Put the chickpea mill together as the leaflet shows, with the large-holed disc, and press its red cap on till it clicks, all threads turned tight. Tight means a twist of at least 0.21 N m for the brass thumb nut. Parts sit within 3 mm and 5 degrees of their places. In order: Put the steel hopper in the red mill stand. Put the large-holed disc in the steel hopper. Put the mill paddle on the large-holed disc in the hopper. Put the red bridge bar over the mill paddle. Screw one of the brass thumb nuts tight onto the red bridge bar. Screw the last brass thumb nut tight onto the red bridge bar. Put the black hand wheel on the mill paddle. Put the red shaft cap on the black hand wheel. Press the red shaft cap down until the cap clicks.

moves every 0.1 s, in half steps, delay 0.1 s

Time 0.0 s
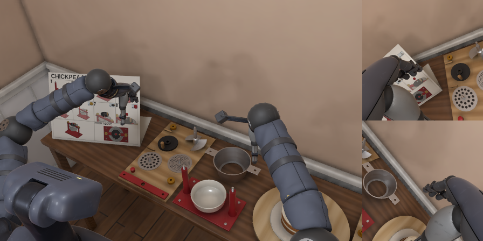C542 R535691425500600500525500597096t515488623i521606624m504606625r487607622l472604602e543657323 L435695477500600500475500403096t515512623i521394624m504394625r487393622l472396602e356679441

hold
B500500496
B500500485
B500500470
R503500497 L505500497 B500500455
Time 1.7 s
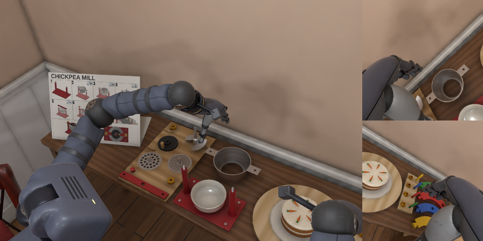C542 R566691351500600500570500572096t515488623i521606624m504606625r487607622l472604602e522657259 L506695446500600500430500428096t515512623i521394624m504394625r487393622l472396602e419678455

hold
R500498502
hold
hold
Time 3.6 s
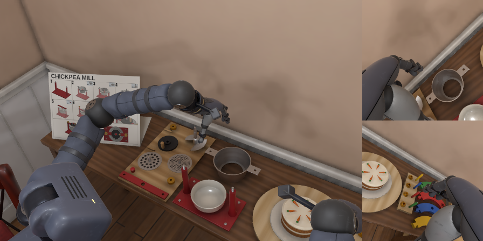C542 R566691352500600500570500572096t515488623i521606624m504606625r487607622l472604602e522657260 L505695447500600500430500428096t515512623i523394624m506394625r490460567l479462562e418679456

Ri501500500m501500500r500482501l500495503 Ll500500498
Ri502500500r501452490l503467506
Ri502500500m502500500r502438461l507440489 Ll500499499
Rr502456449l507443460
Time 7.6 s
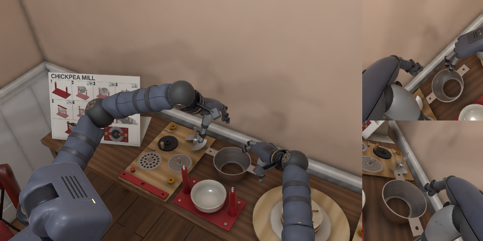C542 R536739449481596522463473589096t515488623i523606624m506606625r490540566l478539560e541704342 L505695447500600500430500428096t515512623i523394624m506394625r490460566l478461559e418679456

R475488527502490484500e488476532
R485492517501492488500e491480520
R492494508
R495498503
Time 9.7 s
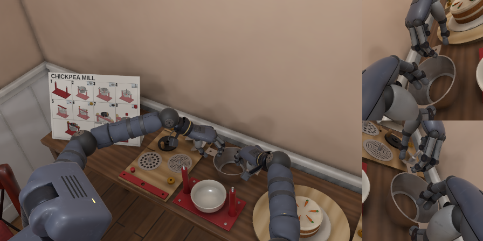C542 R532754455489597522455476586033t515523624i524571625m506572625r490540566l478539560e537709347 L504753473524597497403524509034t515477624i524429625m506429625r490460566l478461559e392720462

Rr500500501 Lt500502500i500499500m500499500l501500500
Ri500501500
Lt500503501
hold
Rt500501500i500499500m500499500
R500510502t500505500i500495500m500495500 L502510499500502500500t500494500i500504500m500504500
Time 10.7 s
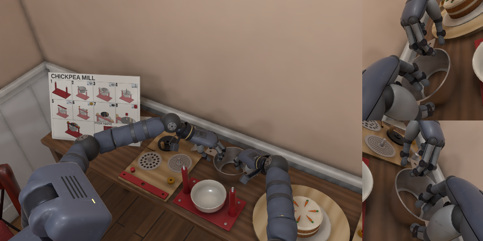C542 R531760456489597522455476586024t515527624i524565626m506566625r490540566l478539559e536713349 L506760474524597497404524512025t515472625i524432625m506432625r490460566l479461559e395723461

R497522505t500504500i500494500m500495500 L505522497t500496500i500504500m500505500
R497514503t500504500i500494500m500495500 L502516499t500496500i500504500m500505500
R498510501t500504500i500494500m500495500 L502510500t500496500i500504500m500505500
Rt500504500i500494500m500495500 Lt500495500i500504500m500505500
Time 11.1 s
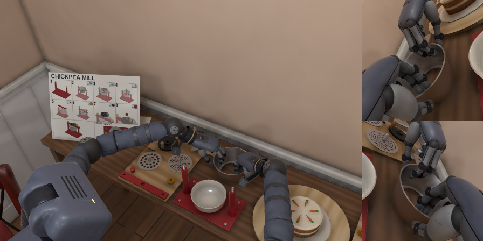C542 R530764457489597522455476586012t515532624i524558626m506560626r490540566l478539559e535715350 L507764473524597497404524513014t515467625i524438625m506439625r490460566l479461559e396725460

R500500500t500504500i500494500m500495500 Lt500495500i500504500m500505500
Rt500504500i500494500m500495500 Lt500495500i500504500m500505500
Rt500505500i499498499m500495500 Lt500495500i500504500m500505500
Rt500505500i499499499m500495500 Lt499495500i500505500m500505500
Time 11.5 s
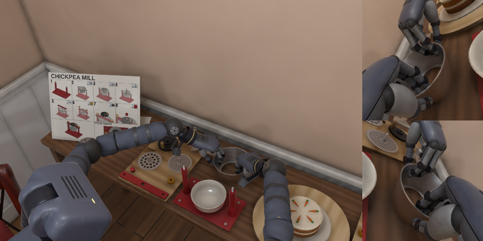C542 R530764457489597522455476586002t516536624i524553627m506554626r490540566l478539559e535715350 L507764473524597497404524513003t516462625i524443625m506445626r490460566l479461559e396725460

Rt499505500i499500499 Lt499500500i500505500m500501500
Rt500508497i499493498m500497498r500500499 Li500505500m500500499
Rt502519492i498487495m499492494r500500497l501501498 Lt500491497i499503499m500505498
Rt504529485i496483492m499487491 Lt502478492i498507496m499510495r500499498l500500498
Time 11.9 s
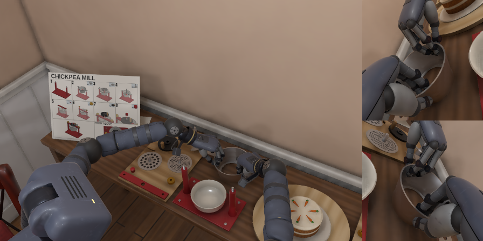C542 R530764457489597522455476586000t515538624i524551626m506551625r490540565l478539559e535715350 L507764473524597497404524513001t515462625i524446626m506445626r490460566l479461559e396725460

Rt504530485i494483492r500500497l501501497 Lt503474489i497509495m499512494r500500497
Rm500488493r500500497 Lt503476490i498510496m499512494r500500497l501500497
Rr500500497l500500498 Lr500500497
Ri493484493r500500497l500500498 Lt503476489i497511495m499514493r500500497l501500498
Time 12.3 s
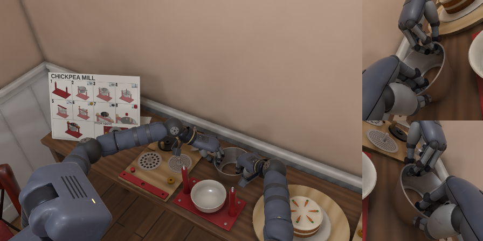C542 R530764457489597522455476586000t516538624i527550626m504550624r490540562l479540556e534715350 L507764473524597497404524513000t515459624i524446625m506446626r490460562l479460556e396725460

Rt503530486m501489494r500500497l500500498 Lt503473487i496513494m499515492r500500497l500500498
Lt504471486m500516492r500500497l500500498
R500492498i494482492r500501497l500501498 L500492500t505469485i498514494m501517491l500500498
R500480498 L500480500r500499497l500499498
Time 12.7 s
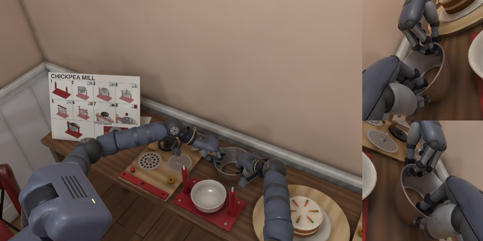C542 R530764457489597522455476586000t516538624i524551626m506551625r490540559l478540553e535715350 L507764473524597497404524513000t514459624i522446625m503446626r490460559l479460554e396725460

R500460498e508472500 L498460500l500499498
R497442497r500501499l500501498 L497440495m498515491
R491428487500498498500 L491426487e487462511
R485420478503498497500 L483420477502500499500r499499499l500499499
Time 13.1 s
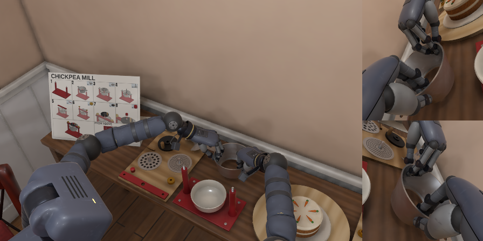C542 R529752456489597522455476586000t515538624i523551626m506550624r490542557l478542551e537708348 L506752472524597497404524513000t515459625i524446625m504446626r490459557l479459552e395720462

R476424463r499501499 L474424465503498497500
R467436451502498499500 L465434452503498497500
R459450440503498497500e529460435 L457448442504498499500m502516491r500498499e474488504
R452462435503498497500e528462431 L451462434504498499500e450482504
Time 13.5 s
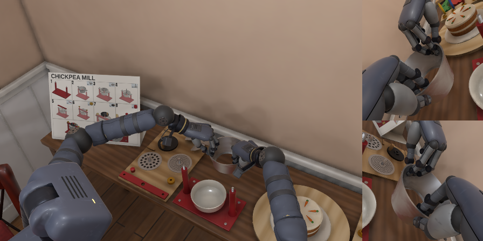C542 R523738446491597524453475585000t515538624i523551626m506550624r490542556l478542551e544700336 L500738462526597500404526513000t514459625i524446625m504446626r490458556l478458551e387715464

R450476430502498499500e522470429 L448476429503498497500e444478502
R448486427502498499500e517474432 L446486427503498497500
R450496430502498499500e514480435 L448498429
R451506432502498499500e510484443 L451504434502500500500
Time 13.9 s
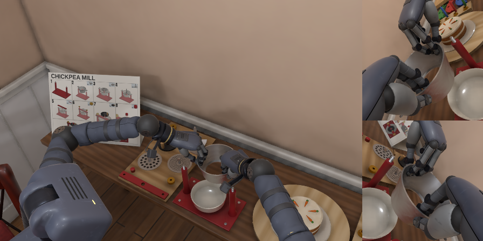C542 R512735431492596526452473584000t515538624i523550626m506550625r490542556l478542551e548694322 L489735447528596503405527512000t515459625i524446625m506446626r490457556l478458551e376712463

R460512445502498499500 L460510447
R472516462 L471516460500500500500
R486510480 L484512480
R496506493 L496506493500500500500
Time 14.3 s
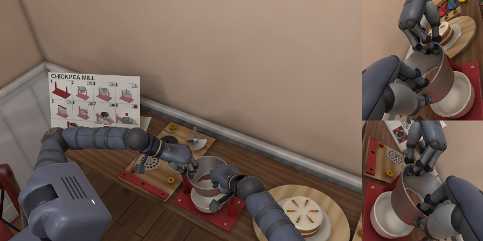C542 R506738422493596528452472583000t515538624i523550626m506550624r490542556l478542551e549692315 L482738438528596504405528512000t515459625i524446625m506446626r490457556l478458551e370713462

hold
L500498500
hold
R498502500 L498500501
R498506500498502500500 L498506501500502500500
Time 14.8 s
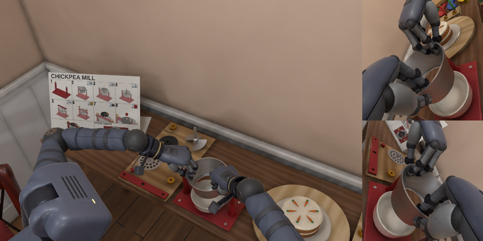C542 R506738422492596527452472583000t515538624i523551626m506550624r490542556l478542551e549693315 L482738438528596504405527512000t515459625i524446625m506446626r490457556l478458551e370713462

R496508499 L497510503498504500500
R496506501498502500500t503530485i496484493m499490494r500501500 L497510503
R496504501
R498502500 L498502501
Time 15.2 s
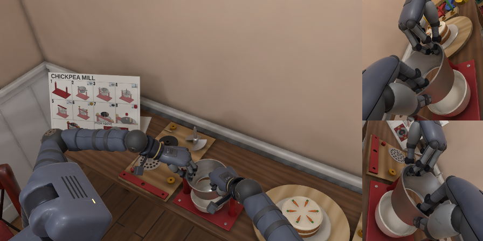C542 R505740422493596526453474584000t515538624i523551626m505551625r490543556l478542551e549692316 L482740438528596502405528513000t515459625i524446625m506446626r490457556l478458551e369713462

hold
R500500498500500498500
hold
hold
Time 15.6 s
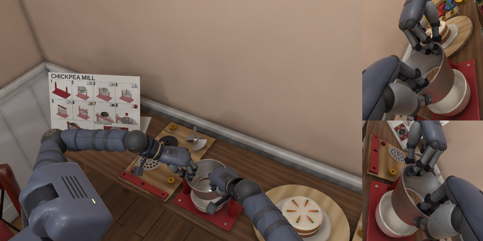C542 R505740422493596526453474584000t515539624i523551626m505551625r490543556l478542551e549692316 L482740438528596502405528513000t515459625i524446625m506446626r490457556l478458551e369714462

hold
R502502499500500500500 L500500498
R502506499 L500504498501500502500
R500510500 L500508500
R500510500 L500508500500500500500
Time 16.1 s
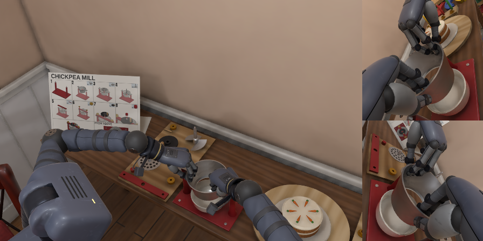C542 R506741422493596526453474584000t515539624i523551626m505551625r490543556l478542551e549693316 L482741438527596503405527513000t515459625i524446625m506446626r490457556l478458551e370714462

R500508500 L498510500
R500508498 L498510500
R500510498 L498508500
R500510498 L500508500
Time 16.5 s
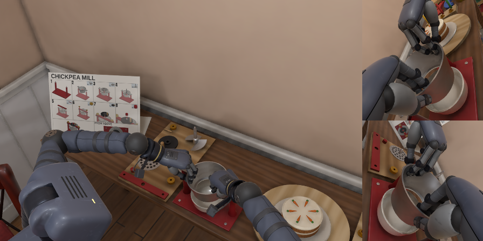C542 R506744422493596526453474584000t515539624i523551626m505551625r490543556l478542551e549694316 L482744438528596502405527513000t515459625i524446625m506446626r490457556l478458551e369715462

R500510500 L500508500t504470485i496515493
R500508500 L498508500
R500508500 L498508500
R500506498 L500506500
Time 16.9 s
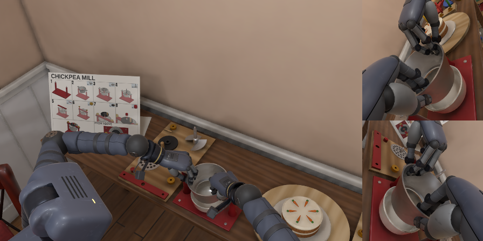C542 R506746422493596526453474584000t515539624i523551626m505551625r490543556l478542551e549695316 L482746438528596502405527513000t516459625i524446625m506446626r490457556l478458551e369716461

L500502500
hold
R500500500500500500500
Rt502528487 Lt504471486m499515492
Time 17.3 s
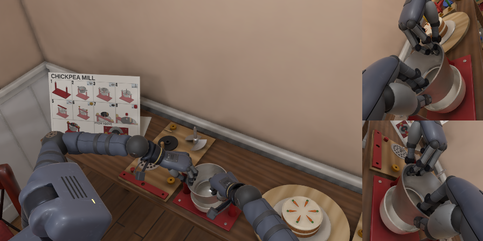C542 R506746422493596526453473584000t515539624i523551626m505551625r490543556l478542551e549696316 L482746438528596502405527513000t515459625i524446625m506446626r490457556l478458551e369716461

Rt501514495i499492497m500495498 Lt501485494i498507497m499507496
Rt500499500i500501500m500501500 Lt501500500i500499500m501500500
R500498498t500498500i500501500m500502500 L500498502t501501500i500498500m504499500
R500496498t500498500i500503500m500503500 L500496500t501502500i500497500m502498500
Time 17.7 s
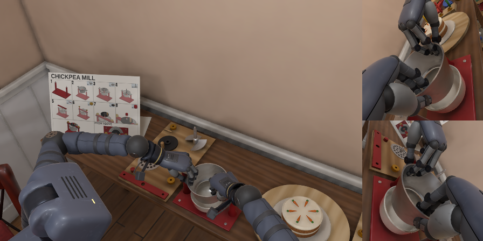C542 R506746422493596526453473584001t514537624i523553626m505553625r490543556l478542551e549696316 L482746438528596502405527513002t516461625i524444625m505445626r490457556l478458551e369716461

R500490498t500497500i500504501m500503500 L498490500t500503500i500497500m501497500
R501482496t500492500i499511499m500508500r500499502l500499502 L494482499t500509499i500492500m501492499r500502502l500501502
R500470492t500484500i499516499m500516500r500498504l500499503 L490470498t500513499i500488500m500488499r500501504l500501503
R501460488t501488500i500516499m501516500r500498507l501498506e499476487 L488460499i500491500r500503505l501503504
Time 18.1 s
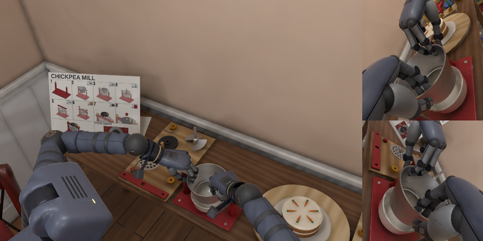C542 R506742421493596526453473584018t514529624i523563626m504562625r490542558l478541552e549694315 L481742438528596503405527513017t516469624i524437625m507437625r490459558l478459553e368714462

R515454483500498502500l501499504 L486452505500500502500r500501506l501501505
R532450479500496502500i501504500m501504500 L484448515t499502500
R560452468501494502500m501501500r500500502l500500502 L474456539499498506500r500500504l500500503
R586454453501490504500r500500502 L455470565498496508500
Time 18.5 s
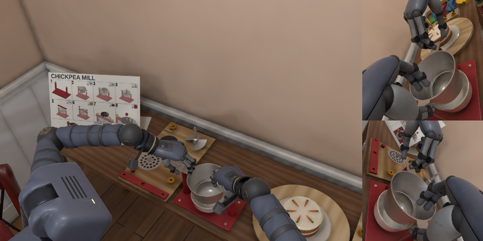C542 R513732416491596527451473583036t515521624i523573626m506572625r490541564l478540557e550693308 L476732442526597502404525512028t515475624i524432625m506431625r490460564l479461558e365710461

R605460444500488506500l500500502 L440492584497494512500r500500502l500500502
R610464441500486506500r500500502e500516457 L433512597499494514500e438482483
R612470439500484506500r500499501e498508468 L432528600498492516500r500500501
R614474440503484505500e499508481 L432538598498492516500
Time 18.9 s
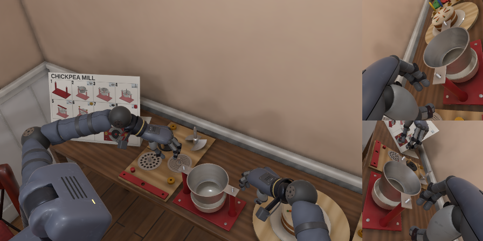C542 R536724404484595526444470577036t515521624i524573626m506572625r490541566l478540559e550697297 L462733461516599502402516507028t515475624i524432625m506431625r490460566l478461559e353706457

R614478440503486505500l501499501e500506494 L434550593498492516500
R610482441501486504500e500504506 L436560589498492516500
R591490451500490502500e501500513 L442568584499492514500
R564500467500494502500e502498517 L448578576501494513500
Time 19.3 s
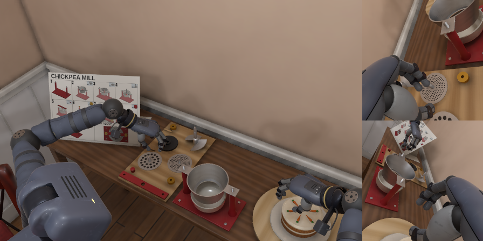C542 R559719392478594527438466571036t515521624i524573626m506572625r490540566l479539560e550698297 L447746481505600500400505501028t515475624i524432625m506431625r490460566l478461560e347705455

R535504482 L462578554501496511500
R514502493 L478566532500496506500
L490542514
hold
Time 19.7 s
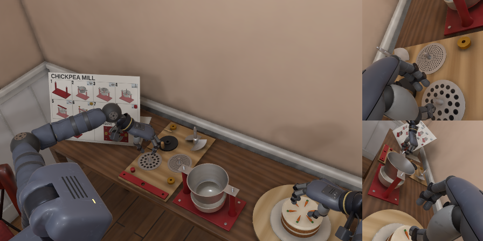C542 R564720390477594526438465570036t515521624i524573626m506572625r490540566l479539560e550698299 L441760489500600500400500499028t515475624i524432625m506431625r490460566l478461560e347709454

hold
hold
L500502498m500501500
L500512498t500496500i500505500m500505500
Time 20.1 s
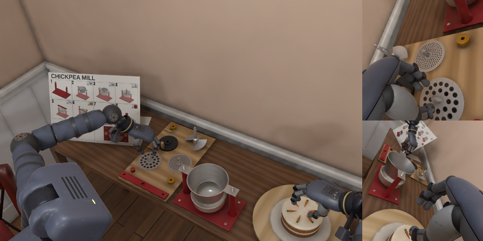C542 R564720390478594526438466570036t515521624i524573626m506572625r490540566l479539560e550698299 L441760489500600500400500499028t515475624i524432625m506431625r490460566l478461560e347709454

L499524498
L500530498i500505500m500505500
L500530500t500497500i500505500m500505500
L500524500t500497500i500505500m500505500
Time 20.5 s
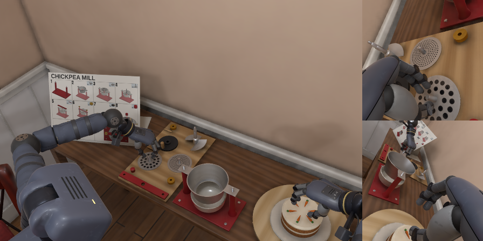C542 R564720390478594526438466570036t515521624i524573626m506572625r490540566l479539560e550698299 L441766488500600500400500499018t515471624i524438625m506438625r490460566l478461560e347710454

L500516500t500497500i500505500m500505500
L500510500t500497500i500505500m500505500
Lt500497500i500505500m500505500
L500502498t500496500i500505500m500505500
